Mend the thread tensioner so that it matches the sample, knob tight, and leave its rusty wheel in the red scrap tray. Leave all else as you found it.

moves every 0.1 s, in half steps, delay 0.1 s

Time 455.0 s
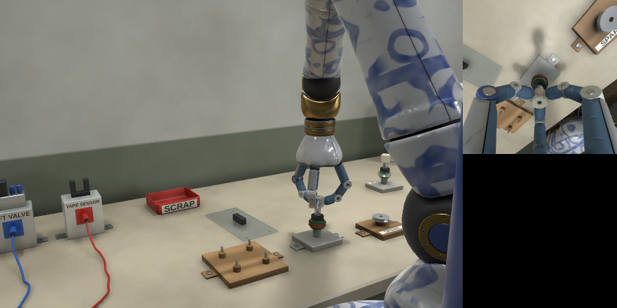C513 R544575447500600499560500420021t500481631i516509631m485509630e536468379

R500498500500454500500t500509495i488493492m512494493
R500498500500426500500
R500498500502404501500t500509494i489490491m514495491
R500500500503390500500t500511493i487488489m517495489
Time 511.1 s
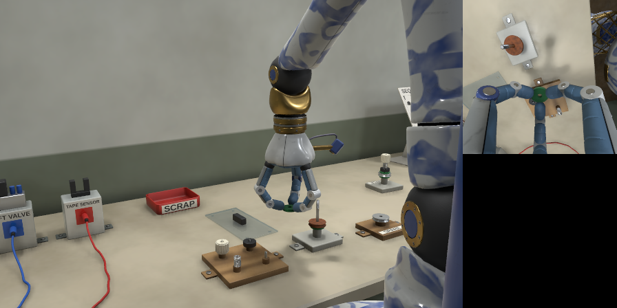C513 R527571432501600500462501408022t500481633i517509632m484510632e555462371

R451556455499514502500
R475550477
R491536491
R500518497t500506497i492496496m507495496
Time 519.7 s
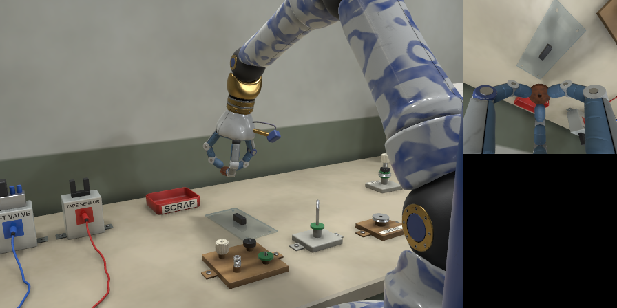C513 R496565481480596517417493444029t500477633i520511632m481511632e546478400

R407516562509546519500t500507496i490496495m507494496
R407520562509546519500
R410524561507544517500
R413530561508540516500
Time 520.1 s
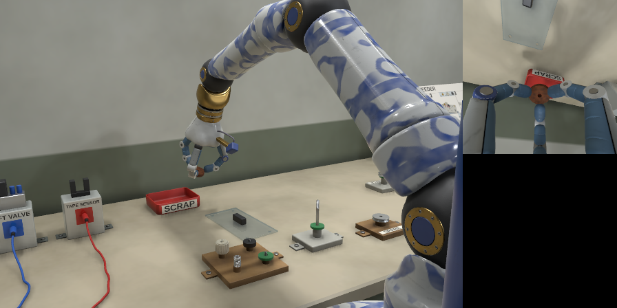C513 R477569494476593529405484473029t500477633i519511632m481511632e534488407

R423534554508534513500
R442538540506524509500
R467532523505514506500
R486520512
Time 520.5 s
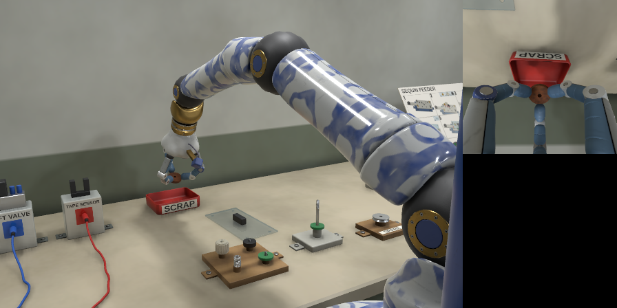C513 R462576503476590537403477493029t500477633i519511632m481511632e521503412

R498506503
hold
hold
hold
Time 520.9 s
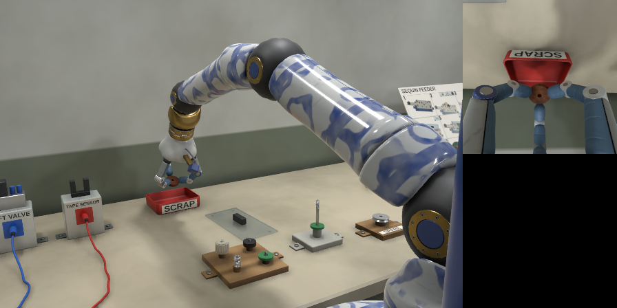C513 R461578504476589539403477494029t500477633i519511632m481511633e520505413

R496508509
R493516517
R491526520
R493530517
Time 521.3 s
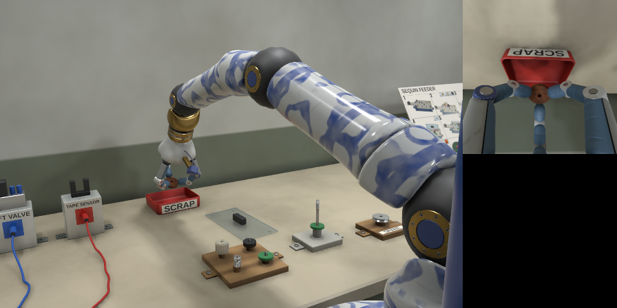C513 R460580506476589539403477494029t500477633i519511632m481511633e519509414

R494532513
R496532509
R498532503
R499530502
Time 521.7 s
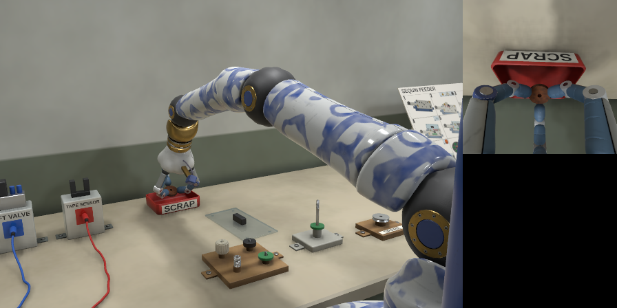C513 R459587509476589539403477494029t500477633i519511632m481511633e518516417

R500520500
hold
hold
hold
hold
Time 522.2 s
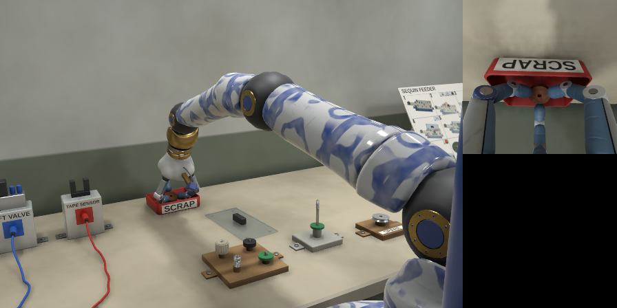C513 R459590509476589539403477494029t500477633i519511632m481511633e517518417

Rt500503498i496497497m504497497
Rt500499500i499500500m501500500
Ri501501500m499501500
Rt500498500i502501500m498501500
Rt500498500i503502500m497502500
hold
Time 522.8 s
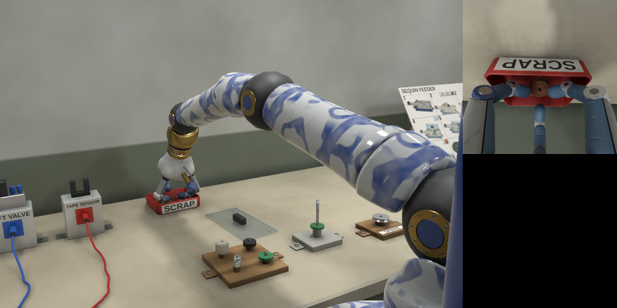C513 R459590509476589539403477494031t500475633i520512632m480511633e517518417

hold
Ri501500500
R500490500
R500472500
R510460497t500498500i502501500m498501500
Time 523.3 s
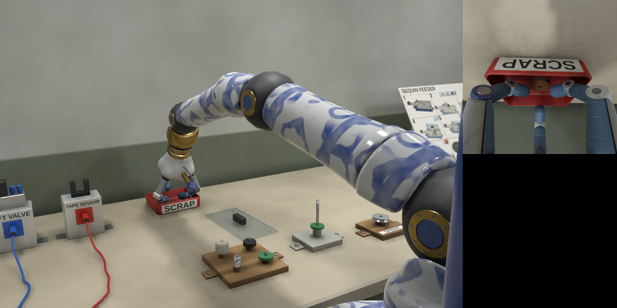C513 R459589509476589539403477494035t500474633i522513632m478513633e517518417

R527458490498498499500
R553460481497496498500
R578466469496492495500
R594474464495490494500
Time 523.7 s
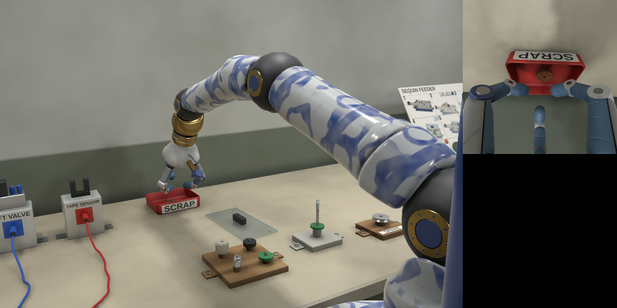C513 R465581507476589538403477493039t500473633i524514632m476513633e521508415

R601480461491486491500
R604484461491482489500
R604488461491480489500
R605490462491480489500
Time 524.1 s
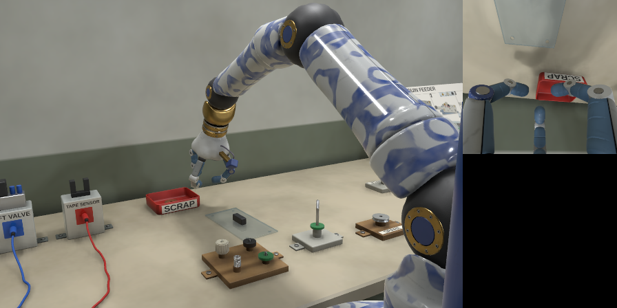C513 R485577499477592532403482484039t500472633i524514632m476514633e534492410

R605492462489482488500
R605494462489482488500
R603496462489480488500e544472479
R605498462489480488500
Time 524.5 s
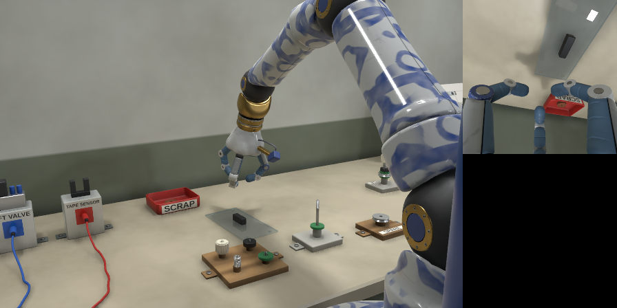C513 R506575491481595524405488472039t500472633i524514632m476514633e547483406

R604498461489480488500
R605498462491480489500
R604500463491482489500
R603502462491482489500
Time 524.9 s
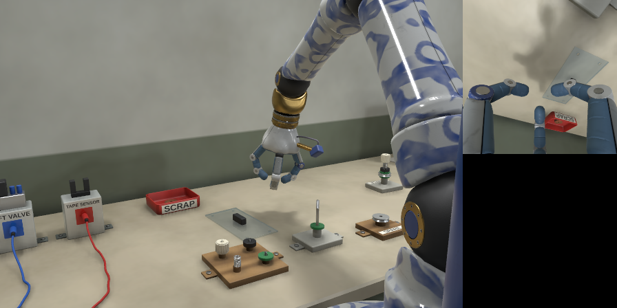C513 R528574482485598516409493459039t500472633i524514632m476514633e556478401

R603504462491480489500
R604506461489480488500
R604506461489482488500
R601508461491482489500
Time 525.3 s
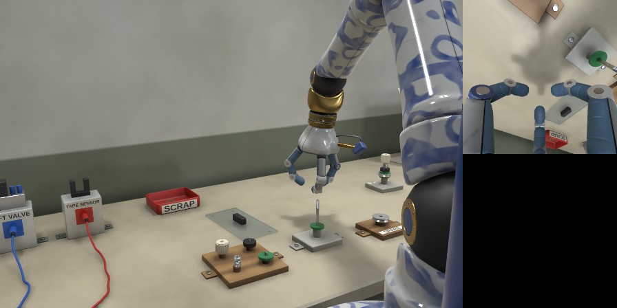C513 R546575475490599509414496449039t500472633i524514632m476514633e563475397

R601512461492482490500
R600518463492486490500
R597524463493490493500
R577528471496492495500
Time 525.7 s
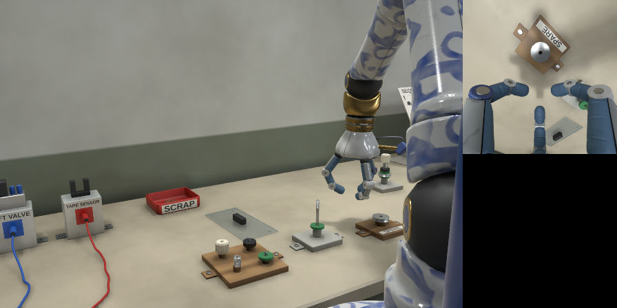C513 R568577467497600503421499438039t500472633i524514632m476514633e570473394

R547532482
R520528492
R507514497498500499500
hold
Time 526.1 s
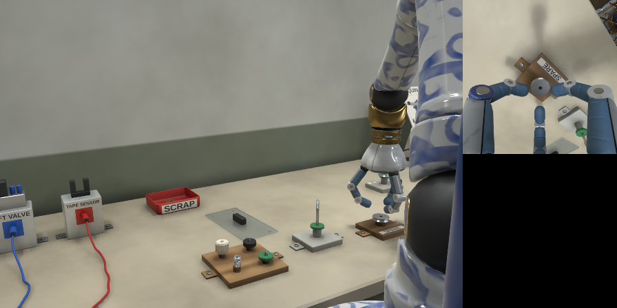C513 R581584461499600500424500435039t500472633i524514632m476514633e574474394

hold
hold
hold
R498508499
R497518498
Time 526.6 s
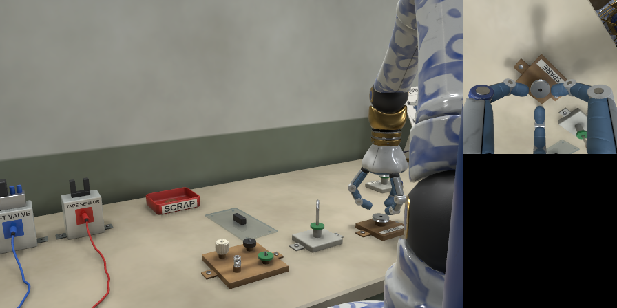C513 R582584461500600500424500435039t500472633i524514632m476514633e574474395

R497524498
R497522500
R499512502
R500504500
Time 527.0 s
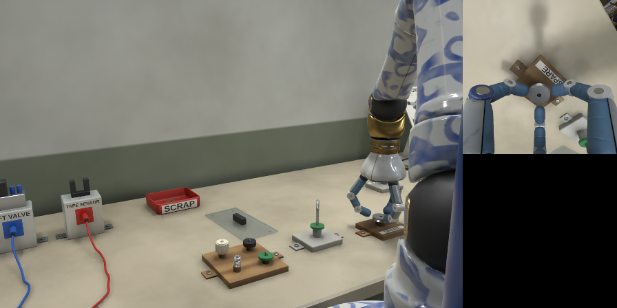C513 R581589461500600499424499435039t500472633i524514632m476514633e574476397

hold
Rt500506500i496498500m505498500
hold
Ri496498500m504497500
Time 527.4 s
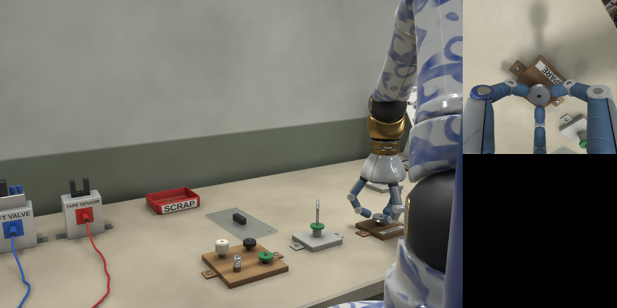C513 R581589461500600500424499435035t500475633i522513633m478513633e574476397

Rt500503500i496498500m504497500
Rt500499499i498499499m502498498
Rt500501498i496497497m505497497
hold
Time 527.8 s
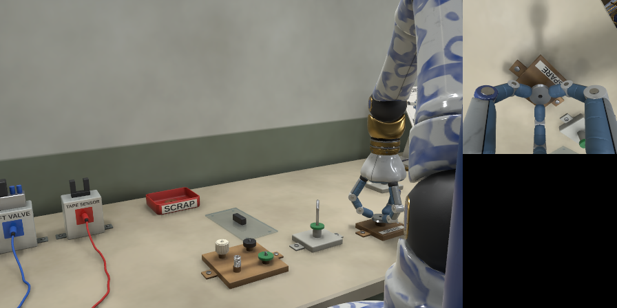C513 R581589461500600500424500435030t500477632i520512633m481511633e574476397

Rt500503499i496497498m505498498
Rt500504499i495497498
Rm506498498
Rt500505498i494496497m506497497
R500492500i493495496m507496496
R500478500t500506497i492495496m508496496
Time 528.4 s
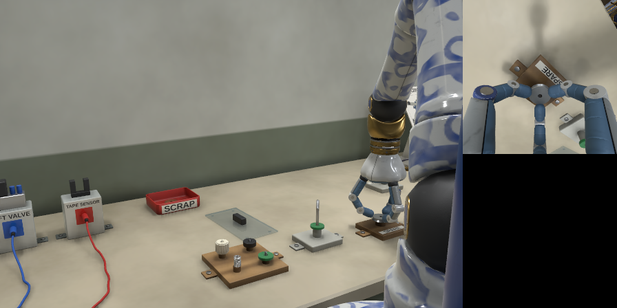C513 R581589461500600500424500435029t500477632i520511632m481511632e574476397

R496458499500496500500i491495495m509495495
R486440495500492500500
R472432488500484500500
R454434482500474500500
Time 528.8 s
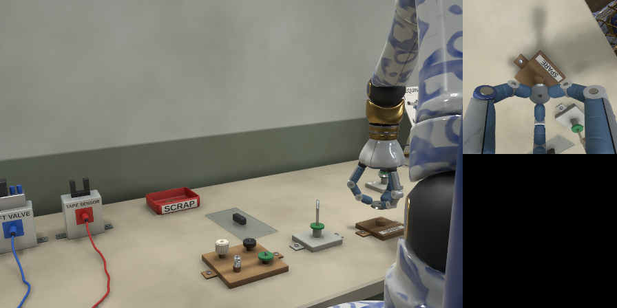C513 R579579460500600500427500432029t500477632i520511632m481511632e573473393

R437442478500466500500
R425452474500464500500
R419464470498464499500
R414476469498464499500
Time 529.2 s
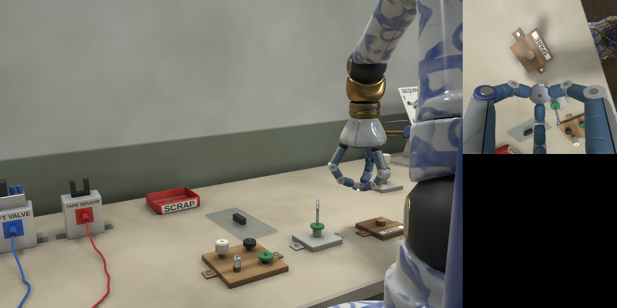C513 R568569456500600501442500418029t500477632i520511632m481511632e568467384

R414488469499464502500t500507496i492494495
R416500470499466502500
R431512473499470502500
R454522482499478502500
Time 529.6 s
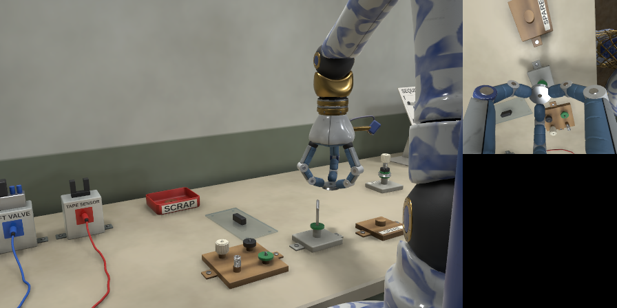C513 R548566449501600500468500405029t500477632i520511632m481511632e563465379

R479522492499486502500
R491512499
R497502500
hold
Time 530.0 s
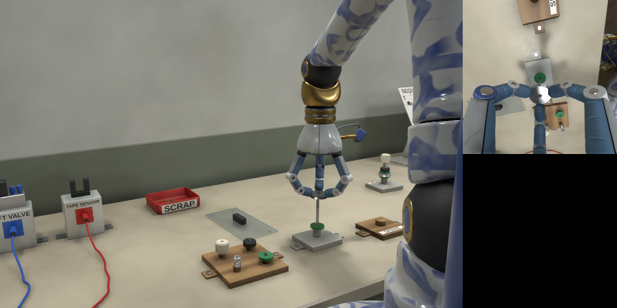C513 R544570447500600500476500403029t500477632i520511632m481511632e562465380

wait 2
R500500500
R500502500
R500506500
R500510500
R500510500
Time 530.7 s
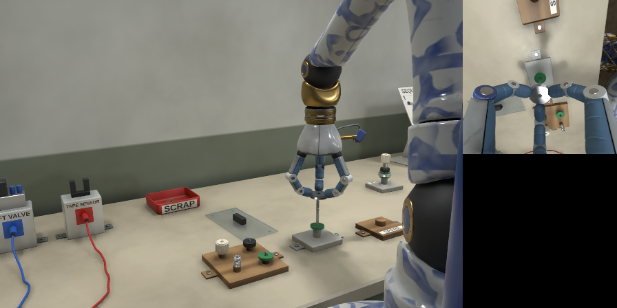C513 R544570447500600500476500403029t500477632i520511632m481511632e562465380

R500510500i492493494
R500512500
R500500500
R500498500
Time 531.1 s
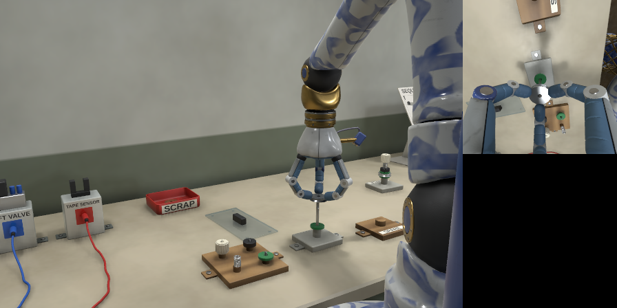C513 R544571447500600500476500403029t500477632i520511632m481510632e562465381

hold
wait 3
R500500500
R500504500
R500510500
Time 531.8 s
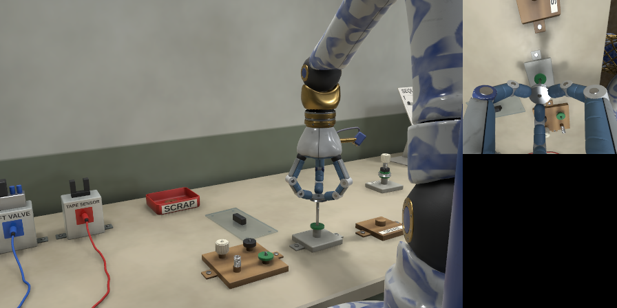C513 R544571447500600500476500403029t500477632i520511632m481510632e562465381

R500512500
R500500500i492493496m508496496
hold
R500500500
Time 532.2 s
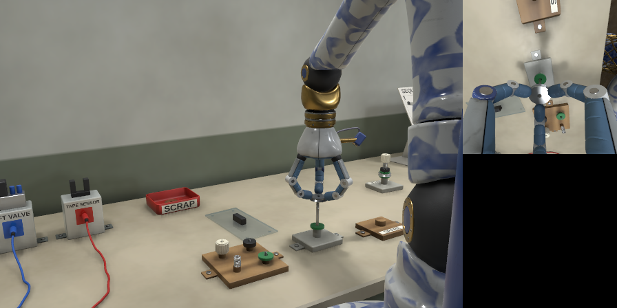C513 R544571447500600500476500403029t500477632i520510632m481510632e562465381

hold
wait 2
R500500500t500506496i494494496m506497497
R500498500t500506497i495495497m505497498
R500496500
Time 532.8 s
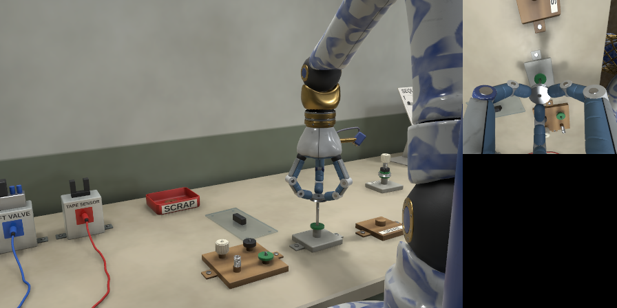C513 R544571447500600500476500403029t500477632i520510632m481510632e562465381

R498496499
hold
R498504499
R500510497
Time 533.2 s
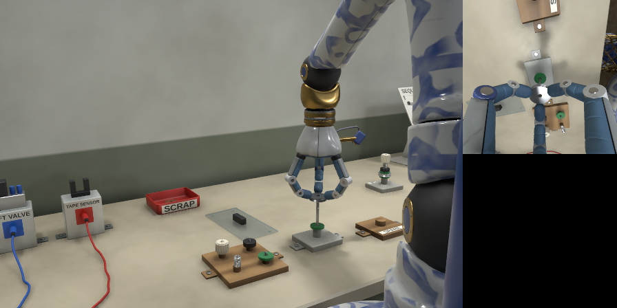C513 R543571447500600500476500403029t500477632i521509632m481511633e562465380

R501512498
R500512500
hold
hold
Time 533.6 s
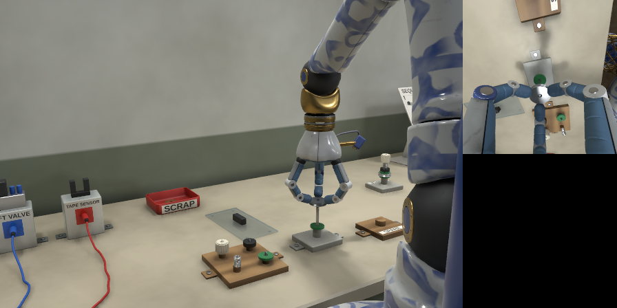C513 R544573447500600500476500403029t500478632i521509632m481511633e562466381

hold
R500510500
R500522500
R500528500
R500528500i493497496m506496496
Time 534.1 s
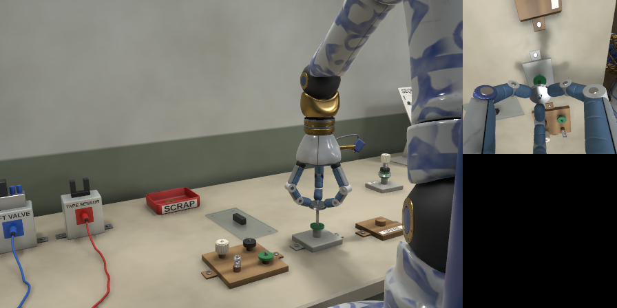C513 R543575447500600500476500403029t500478632i521509632m481511633e562466383

R500528500
R500528500
R500528500
R500524500t500504498i494498497m505496497
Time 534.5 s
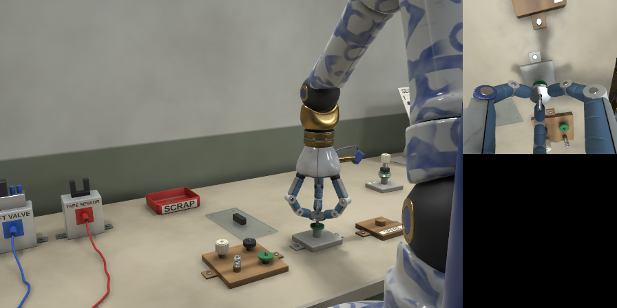C513 R543581447500600499476499403029t500478632i521510632m481511633e562468386

R500514500t500501499i498499499m502499499
Rt500499500i501500500m499500500
Rt500498500i502501500m499501500
Rt500498500m498502500
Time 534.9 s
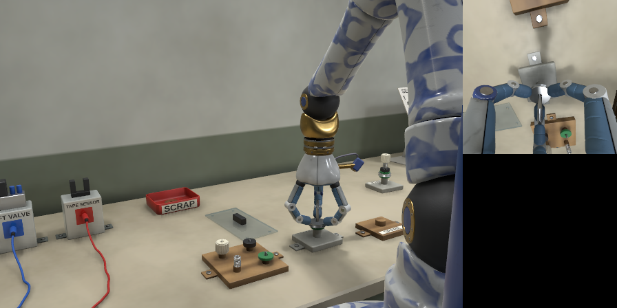C513 R543585447500600500476500403029t500477632i521510632m481510633e562469388

Rt500498500i503502500m497502500
Rt500498500i501501500m497502500
Ri500502500m498501500
R500496500
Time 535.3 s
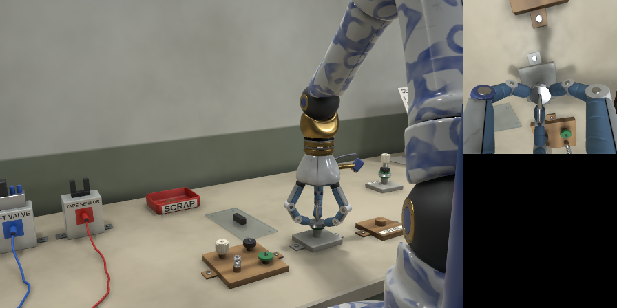C513 R543585447500600500476500403035t500475632i523511632m478512633e562469388

R500482500
R500464500
R500452500
R500448497t500501500i499500500m501500500
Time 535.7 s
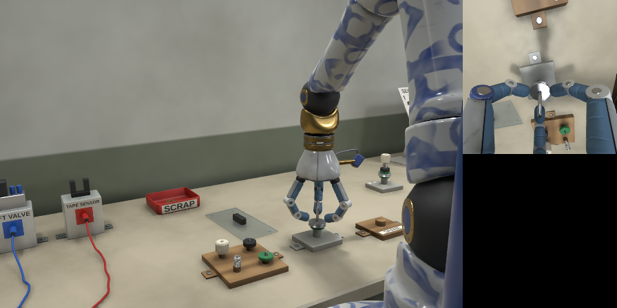C513 R543581447500600500476500403036t500474632i522512632m477513633e562468386

R500448497
R495452494500502500500
R473466476500508500500
R451482455500514500500
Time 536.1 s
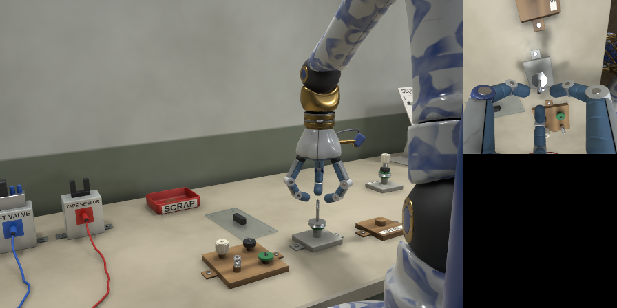C513 R543571447500600500475500403034t500475632i522512632m478513633e562465380

R429500438498518499500
R420516429498520499500
R419530428499520502500
R423540429499520502500
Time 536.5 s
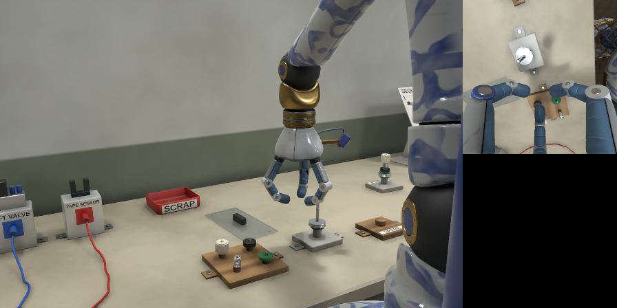C513 R530570435501600500464500407034t500475632i521512632m478513633e557462373

R433552438499516502500
R447560453499514502500
R470556474
R490546490
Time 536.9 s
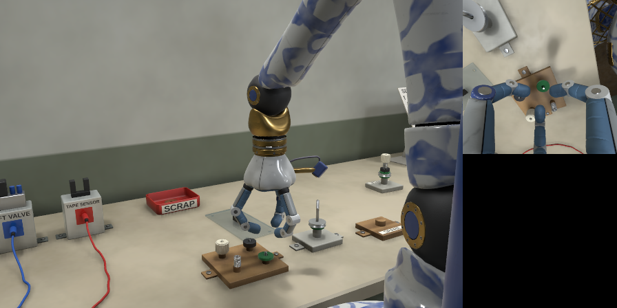C513 R516580422500600500453500412034t500475632i521512632m478513633e553463374

R500526500
hold
R500500500
hold
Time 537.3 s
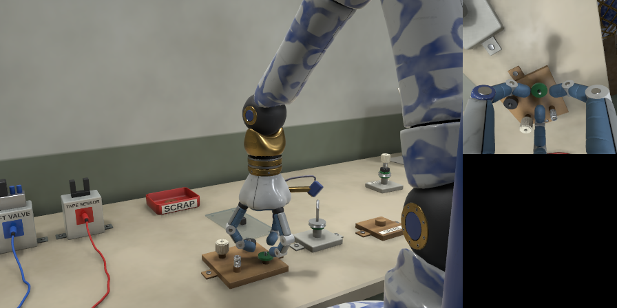C513 R515587421500600499452499412034t500475632i521512632m478513633e551465378

hold
R500506500
R500514500
R500518500
R500516500
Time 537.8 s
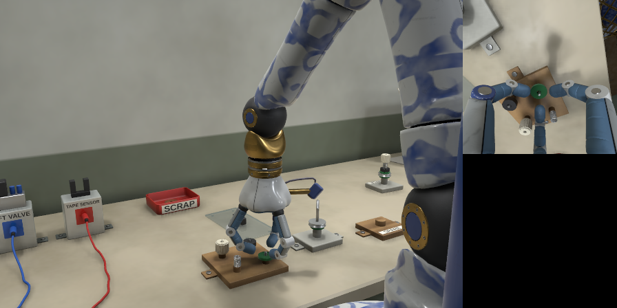C513 R515588421500600500452499412034t500475632i521512632m478513633e551465379

R500510500
hold
hold
Rt500502500i498499500m503498500
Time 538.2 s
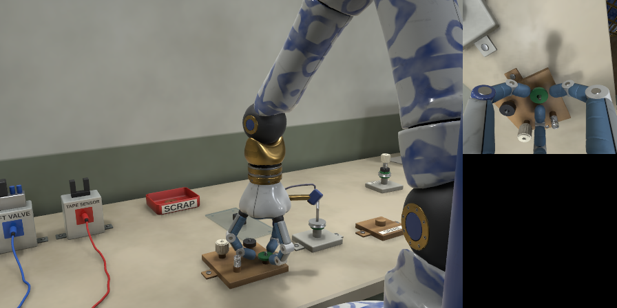C513 R515590421500600499452499412034t500475632i521512632m478513633e550466381

Rt500504500i496498500m504497500
Rt500504500i496498500m504497500
Rt500504500i496498500m505497500
Rt500503500i496497500m505498500
Rt500498500i498499500m502499500
